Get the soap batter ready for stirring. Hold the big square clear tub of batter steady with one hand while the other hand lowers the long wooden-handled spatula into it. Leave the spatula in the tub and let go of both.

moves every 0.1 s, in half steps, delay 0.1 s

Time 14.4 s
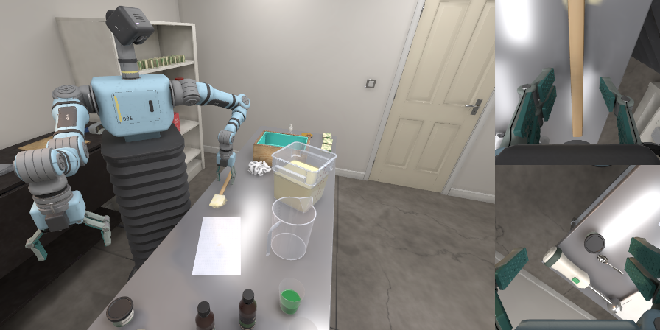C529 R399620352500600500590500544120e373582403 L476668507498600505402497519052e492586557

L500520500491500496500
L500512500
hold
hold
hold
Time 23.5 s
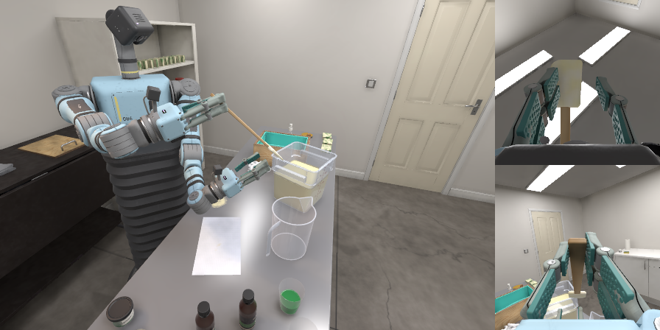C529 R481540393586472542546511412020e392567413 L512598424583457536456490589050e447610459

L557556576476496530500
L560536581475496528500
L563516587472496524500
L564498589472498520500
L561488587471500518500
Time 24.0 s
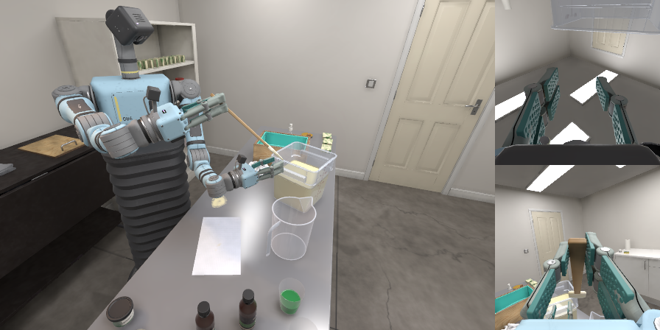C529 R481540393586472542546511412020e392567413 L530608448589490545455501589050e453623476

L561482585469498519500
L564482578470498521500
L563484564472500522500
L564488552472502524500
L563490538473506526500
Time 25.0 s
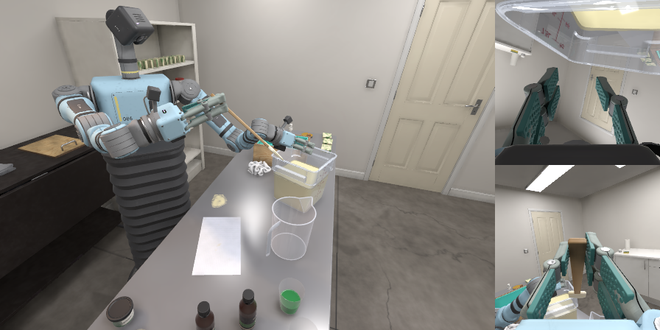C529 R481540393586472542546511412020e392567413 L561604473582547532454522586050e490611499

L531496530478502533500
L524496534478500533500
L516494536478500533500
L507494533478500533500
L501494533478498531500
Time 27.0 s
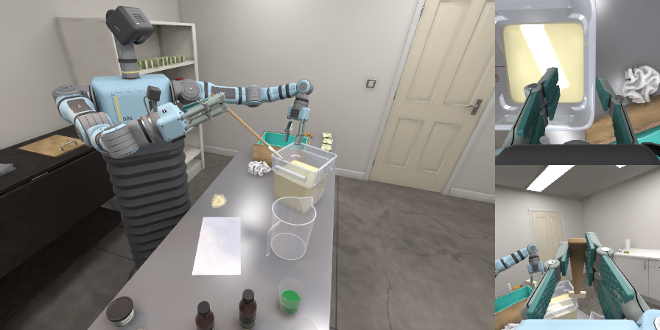C529 R481540393586472542546511412020e392567413 L553610503482595476425503566050e507570535

hold
hold
L498500500
L496506501502500500500
L486534501505502505500
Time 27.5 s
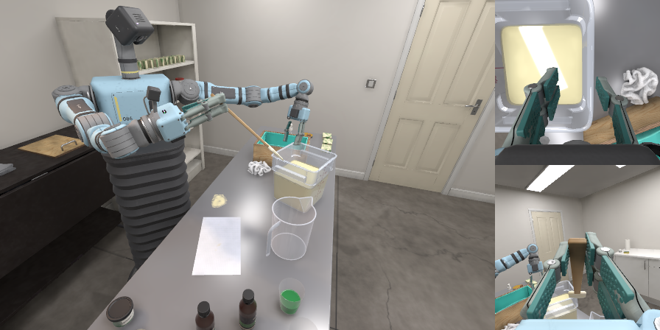C529 R481540393586472542546511412020e392567413 L552610503481595476425502566050e508570534

L475562499510504508500
L474570495509504506500
L478566492507502503500
L484554491
L489538494502502500500
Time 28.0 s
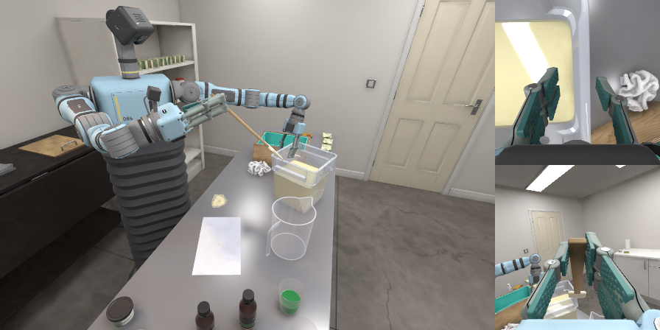C529 R481540393586472542546511412020e392567413 L547626502477596483427494568050e506573537

L493520497
hold
L500500500
hold
hold
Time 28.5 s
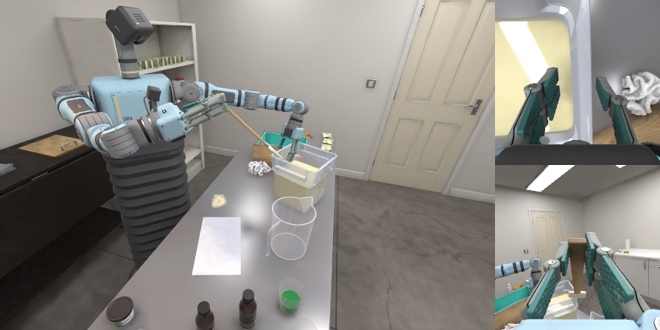C529 R481540393586472542546511412020e392567413 L546630501477596484428494569050e506575538

L500500498500500500460
L500500500500500500460
L498498500500500500460
L498498500500500500467
hold
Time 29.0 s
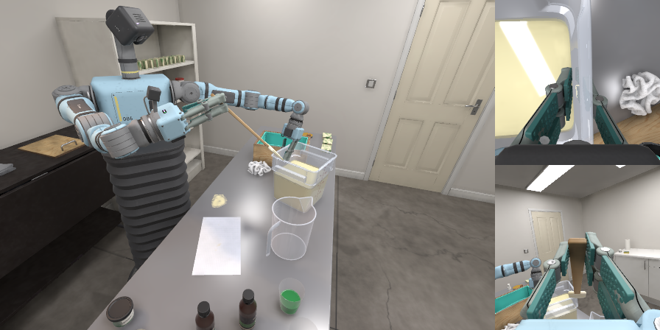C529 R481540393586472542546511412020e392567413 L546630501477596484428494569011e506575538

hold
hold
hold
hold
hold
L496498501503500503500
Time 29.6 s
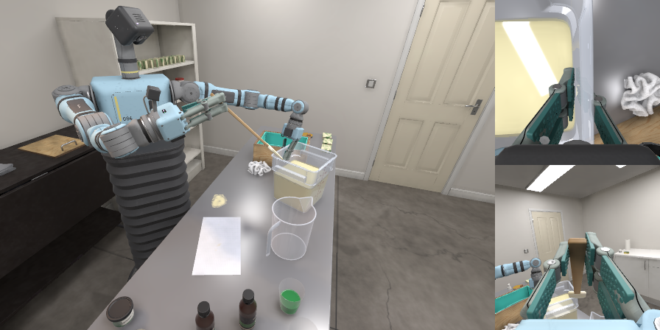C529 R481540394586472542546511412020e392567413 L546630501478596483427496568008e506575538

L496494491503494505500
L495488477506488507500
L494484460506480509500
L490482451504476509500
L487482450502474512500
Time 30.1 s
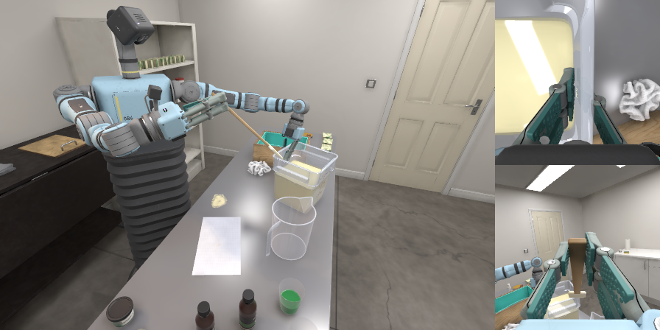C529 R482540394586472542546511412020e392567413 L546629497478596483422493562008e506578534

L486482454501472512500
L483484459500472510500
L482484463500472508500
L478484466498472509500
L476476466497472507500
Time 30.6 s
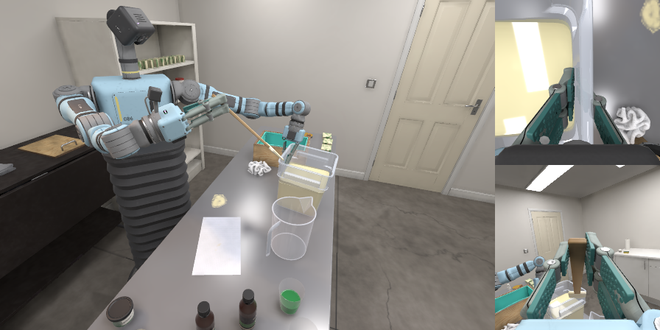C529 R482541393586472542546511412020e392567413 L544627484478595478410489542008e506583529

L475478467497472507500
L472480465497472507500
L468484466497472507500
L467484468495472507500
L465484469493472508500
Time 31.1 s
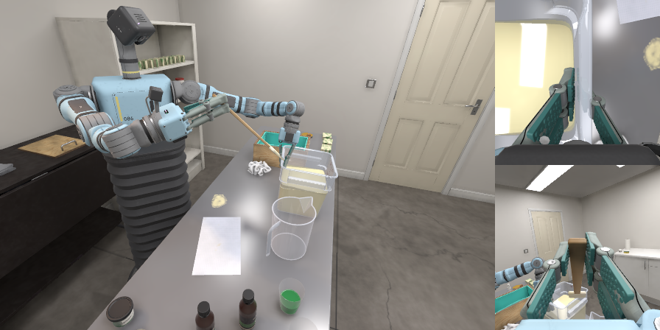C529 R482541393586472542546511412020e392567413 L539626474486595472402490515007e506582533

L462482467493472508500
L456478466494474509500
L447478464492476510500
L438478466491478508500
L432476469490482508500
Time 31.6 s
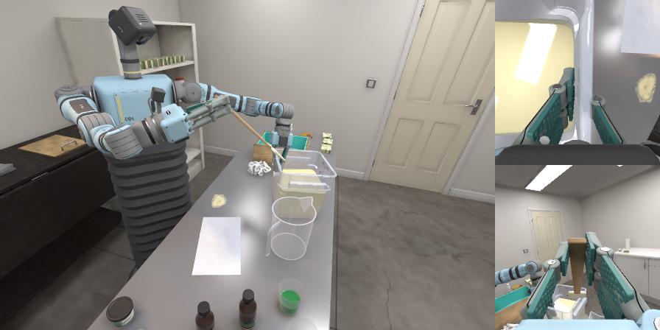C529 R484541393587473542546512412020e392567413 L533627465494595468401491492008e505581535

L431474474490488508500
L430476476490492508500
L428480478490496508500
L430482478490498508500
L432482480
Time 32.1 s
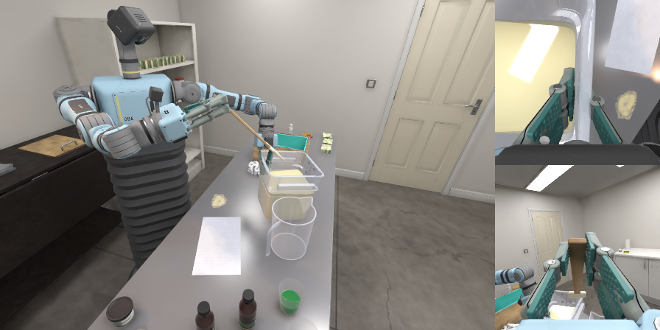C529 R482541393586472542546511412020e392568413 L518626459499594465402492480007e505580538

L431482482490504510500
L429484482490506508500
L427484483490506508500
L427484483490506510500
R484496503498498498500 L427484483490508510500
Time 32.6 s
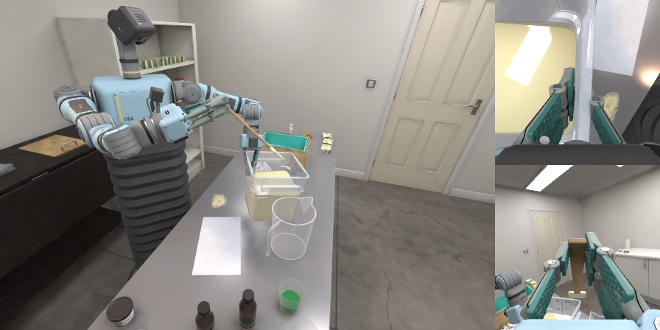C529 R483541393586473542546511412020e392567413 L503626457499593463402491481007e504585537

R466502511493490497500 L427486483490508508500
R443508520487482495500 L427486483491508508500
R430514527482476492500 L426486481492506510500
R423516531481470490500 L426486479492506510500
R419516532479470490500 L426488479
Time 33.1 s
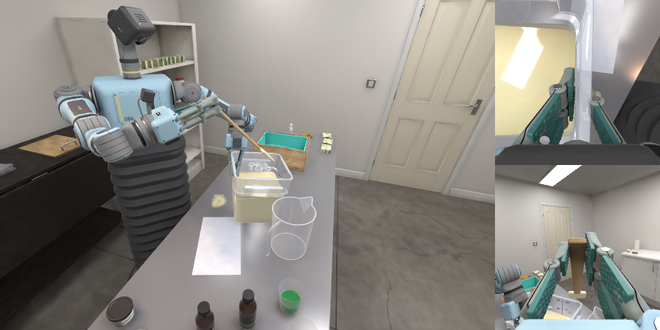C529 R475543396581475553555503417020e389570411 L488625455497593462402491485007e498601528

R419516532480470492500 L430488480490504510500
R421518533480470492500 L439496482490506510500
R423516533480470492500 L452508486492508510500
R431516531482472492500 L463510489492508512500
R440514527484474493500 L471516490493508514500
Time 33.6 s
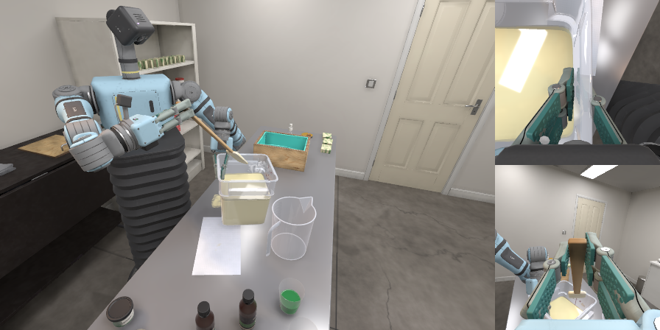C529 R456548403563481575574486435020e385570408 L474628451496592461401490488010e485618514

R463508518489484496500 L480500494
hold
R494500501500498498500
hold
hold
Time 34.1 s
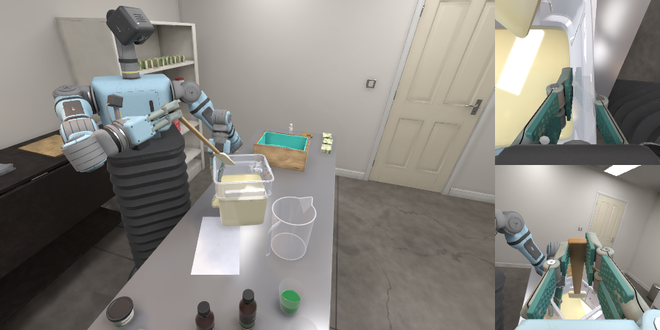C529 R449550406553485583581479445020e384569407 L472629451493591460401488492012e483620515

hold
hold
R494498501
R492496502
hold
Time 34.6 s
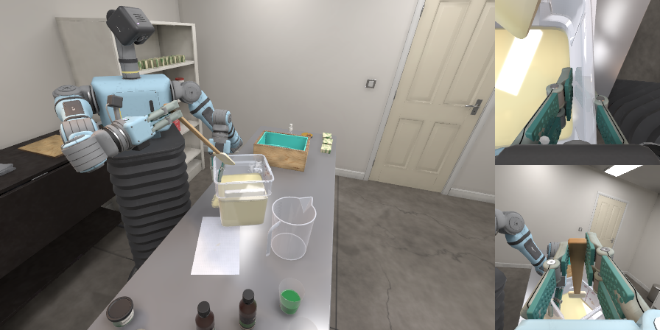C529 R449550406553485584581479445020e384570407 L472629451492591460401488492012e483620515

hold
hold
R508520509
R524540517
R538556527498502500500
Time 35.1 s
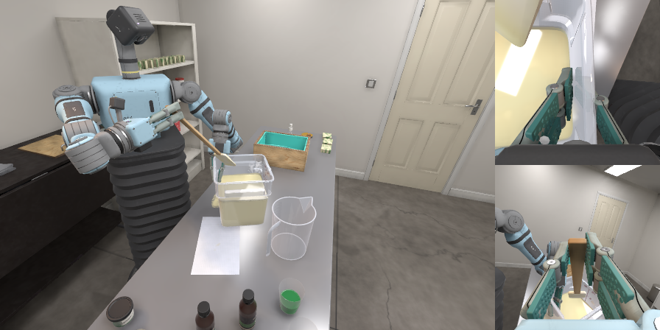C529 R450553408553485584581478445020e384571408 L472629451492591460401488492012e483620515

R541564530
R542568532497504503500
R540572532497506503500
R536574533497506503500
R532576534497504505500
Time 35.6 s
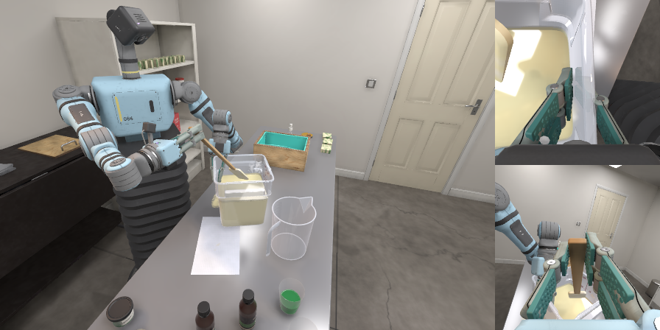C529 R462571416555487582579478443020e390579414 L472629451492591460401488492012e483620515

R526576537497502507500
R522576536498502509500
R517576531496502509500
R513574524494504509500
R507564515490506510500
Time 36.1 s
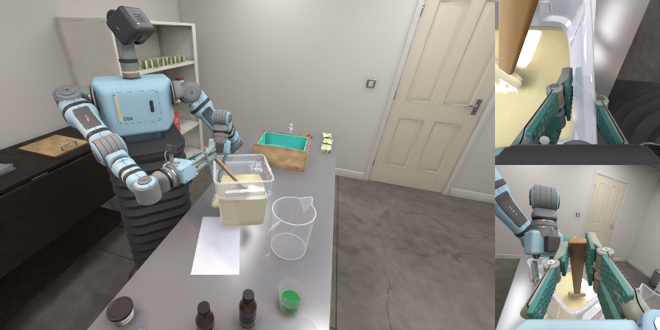C529 R470592426558493581579482442020e393587420 L472629451492591459401488492012e483620515

R503556505490506510500
R500544500491504508500
R498532498493504506500
R495516497495502503500
hold
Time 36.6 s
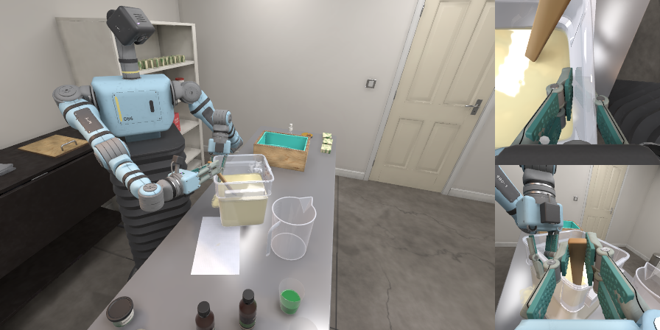C529 R471605427561503579578483440020e393591422 L472629451492591459401488492012e483620516

hold
hold
R496498501500500500540
hold
hold
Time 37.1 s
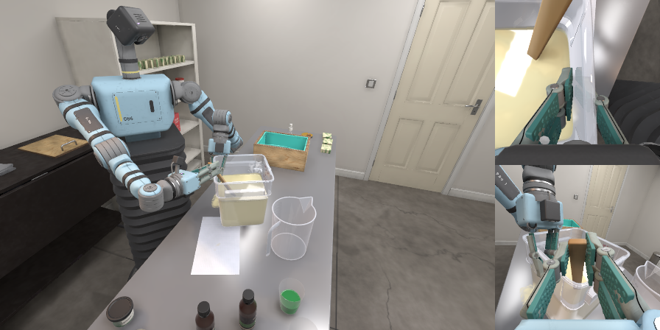C529 R471605427561504579578484440025e393591422 L472629451492591459401488492012e483620516

hold
hold
hold
R488492490
R473480471
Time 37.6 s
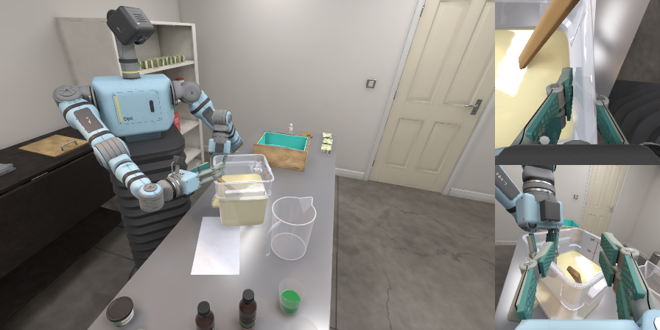C529 R471605427561504579578484440060e393591422 L472629451492591459401488492012e483620516

R459466451
R449458441
R447458442500500498500
R450458445
R461468461
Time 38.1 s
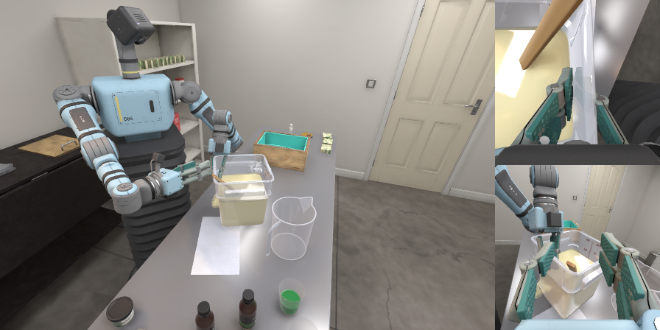C529 R461596413562504578578483440060e388587415 L472629451492591459401488492012e483620516

R478484484
hold
R494498501500500500500
hold
hold
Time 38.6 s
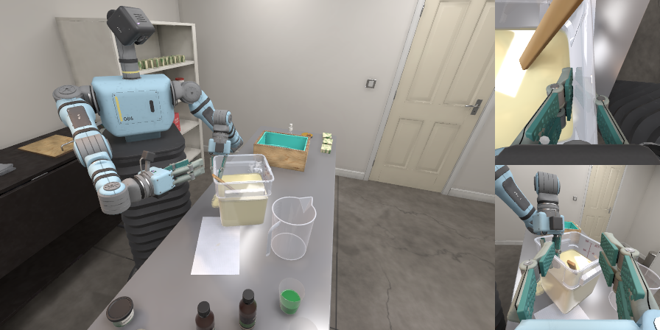C529 R458593409562504579578483440060e386584412 L472629451492591459401488492012e483620516

hold
hold
L499484496499496506500
L510474498498494502500
L528470504500494502500
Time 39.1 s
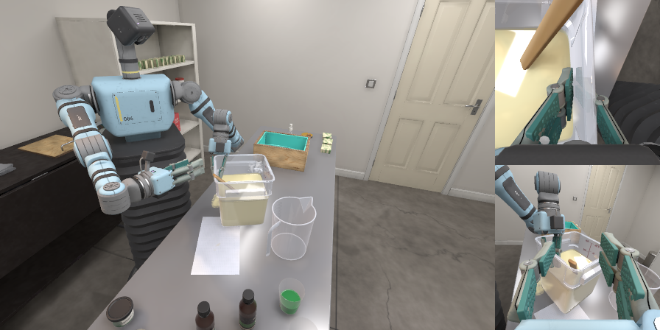C529 R458593409562504579578483440060e385584412 L473628451493591459401488490010e484619516

L543472509499494506500
L563482515501496506500
L581494517503496503500
L596504517502494502500
L603506515503490503500
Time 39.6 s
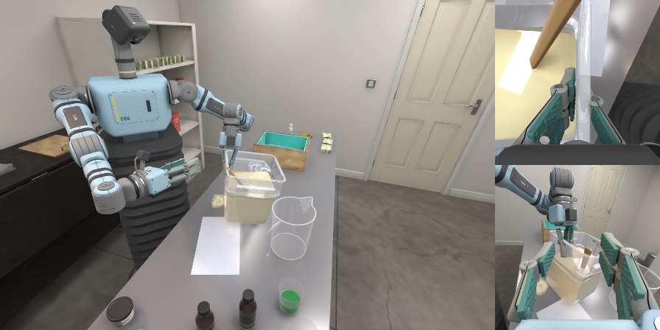C529 R455593409562503579578482440060e385584412 L484623453494591459402488488005e499600529

L605506513505490503500
L603504513507490503500
L595504515
L592502519507494503500
L587502524509496502500
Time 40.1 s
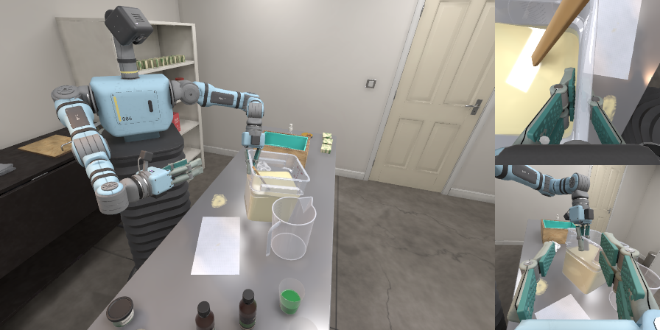C529 R457593409562504579578483440060e386584412 L508623455495591459402487483005e505578539

L588504530509500504500
L590506538509506502500
L587508543510512498500
L580510549510518498500
L568510553510524498500
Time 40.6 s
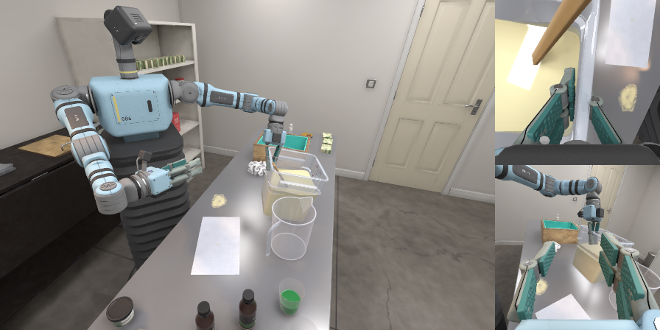C529 R456593409562504578578483440060e385584412 L527622463490592463401486492005e505578537

L557508555508528498500
L546508554510528498500
L537506551510528500500
L533504550508530498500
L531504551508530498500
